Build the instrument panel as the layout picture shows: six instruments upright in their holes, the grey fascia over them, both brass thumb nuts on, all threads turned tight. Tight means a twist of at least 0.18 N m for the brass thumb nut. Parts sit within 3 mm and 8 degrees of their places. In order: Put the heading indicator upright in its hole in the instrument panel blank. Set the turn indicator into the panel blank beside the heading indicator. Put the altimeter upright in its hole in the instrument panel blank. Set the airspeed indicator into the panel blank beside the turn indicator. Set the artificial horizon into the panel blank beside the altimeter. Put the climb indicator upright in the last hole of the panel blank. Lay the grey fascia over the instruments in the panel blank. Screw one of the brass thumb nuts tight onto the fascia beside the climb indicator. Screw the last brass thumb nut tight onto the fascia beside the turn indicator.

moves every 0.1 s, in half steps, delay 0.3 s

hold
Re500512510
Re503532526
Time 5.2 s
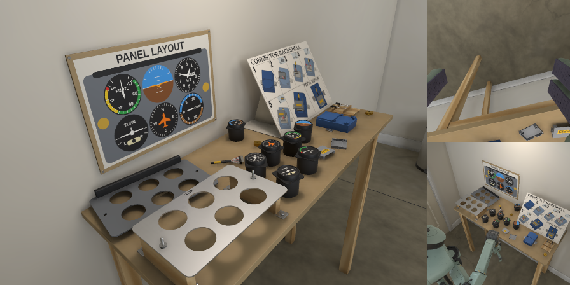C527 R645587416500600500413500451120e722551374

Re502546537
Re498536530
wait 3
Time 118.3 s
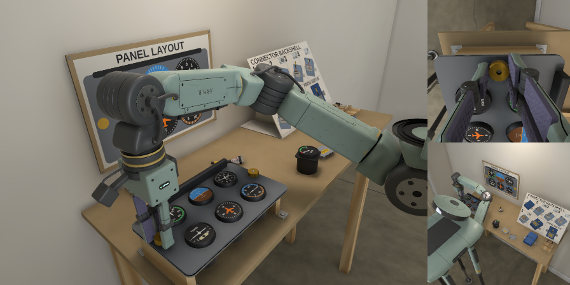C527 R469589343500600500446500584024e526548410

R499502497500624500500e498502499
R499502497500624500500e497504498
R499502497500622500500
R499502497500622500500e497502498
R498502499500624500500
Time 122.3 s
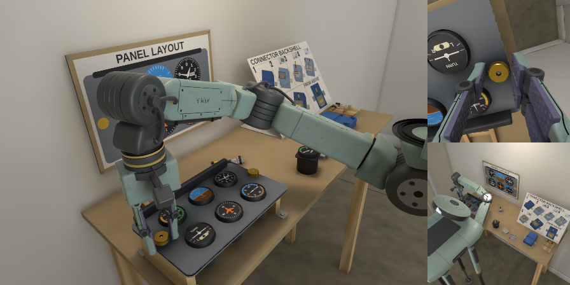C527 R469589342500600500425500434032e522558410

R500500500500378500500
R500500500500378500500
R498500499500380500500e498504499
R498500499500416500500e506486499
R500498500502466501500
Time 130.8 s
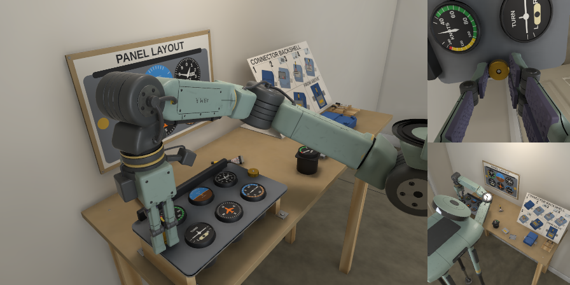C527 R469589343500600500560500420025e521558410

R501500498500518500500
R501500498500564500504
R501500498500604500500
R501500498500622500500e516466501
R501500498500626500500
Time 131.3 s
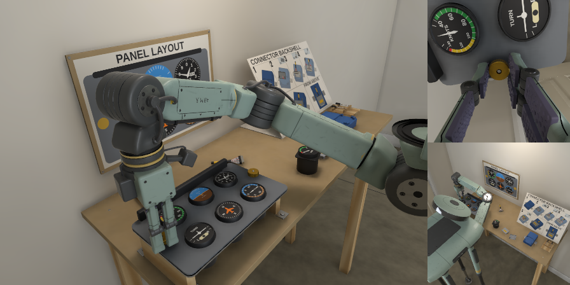C527 R469589343500600500551500414024e522558410

R502500497500626500500
R502500497500622500500
R502500497500624500500e506488499
R502500497500620500500
R502500497500620500500e498504499
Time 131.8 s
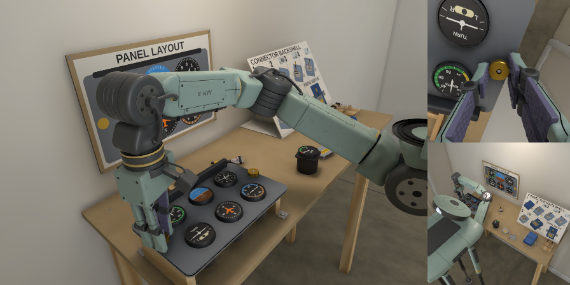C527 R469589343500600500447500415024e525550410

R500500496500624500500
R500500496500624500500e496508500
R500500496500624500500
R500500496499622502500e497504501
R500500496499624502500e500500500
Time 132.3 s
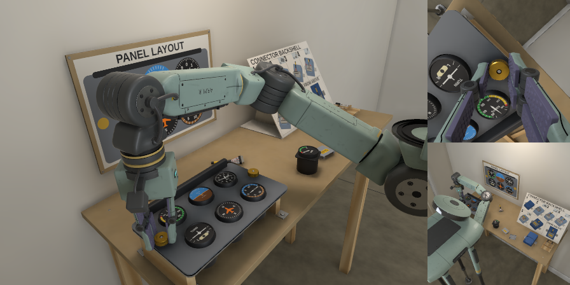C527 R469590343500600501401500511024e526548410

R499500497499622502500e497506501
R499500497499624502500e500500500
R499500497500622500500e497504501
R499500497500624500500e500498500
R499500497500622500500e497506501
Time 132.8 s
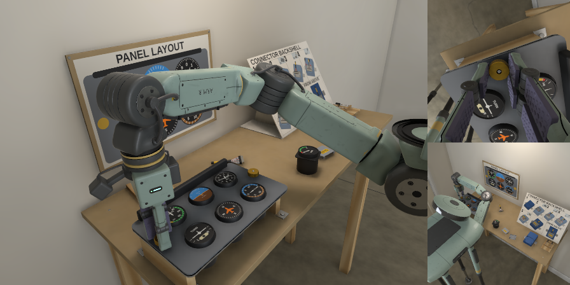C527 R469590343500600500465500594024e526548410

R499500497500626500500e501500498
R499500497500622500500e501498498
R498500499502624501500e501498498
R498500499502624501500e500500500
R500500500500624500500e500500500
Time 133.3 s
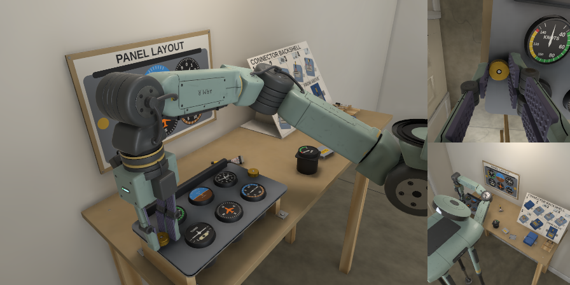C527 R469590343500600500577500564024e526549410

R500500500500622500500
R500500500500602500500
R501500498500558500500
hold
R501500498500502500500
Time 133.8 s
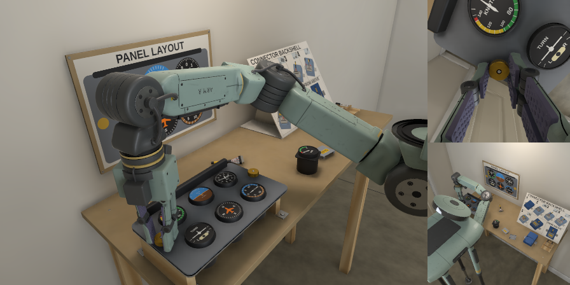C527 R469590343500600500596500471024e527547409

hold
R501500498500500500510
R501500498500498500508e496506502
hold
hold
R499500502500482500500
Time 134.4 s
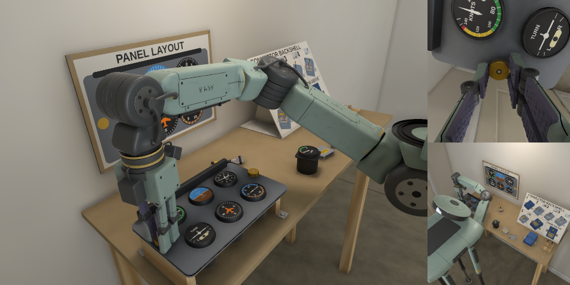C527 R469590342500600500589500455027e528545409

R500500500500436500500
R500500500500396500500
R500500500500378500500
R500500500500378500500
R500502500500376500500e483536501
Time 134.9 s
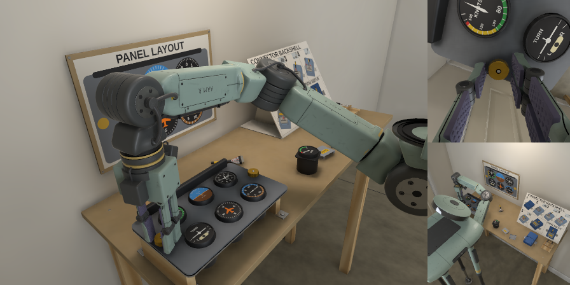C527 R469590342500600500596500474032e527547409

R501500498500378500500
R501500498500378500500
R500500500500378500500
R500502500500380500500e499504502
R500500500500376500500
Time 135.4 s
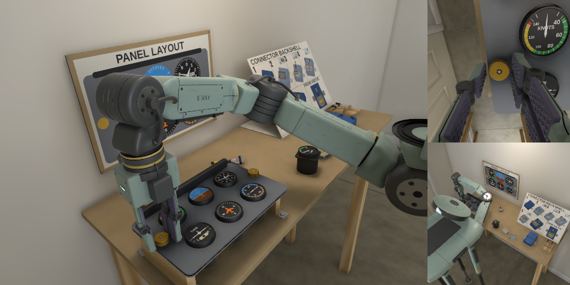C527 R469590342500600500566500575032e523555410

R500498500500376500500e502498501
R500500500500376500500e501494498
R500500500500376500500
R500500500500376500500e502498501
R500500500500378500500
